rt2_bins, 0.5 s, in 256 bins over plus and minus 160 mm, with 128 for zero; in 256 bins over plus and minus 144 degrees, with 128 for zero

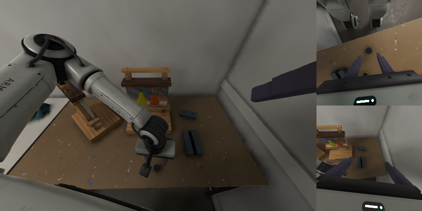R 314 -180 1242, 64 0 -77, 0 -100 0, 128. L 298 60 843, 0 -1 -100, -9 100 -1, 58. Base. Head 13 45. Camera 149 18 1347, 69 16 -71, 23 -97 0

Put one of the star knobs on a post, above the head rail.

0 128 128 128 128 128 128 0 121 125 116 128 128 131 140 128 128 128 128 128
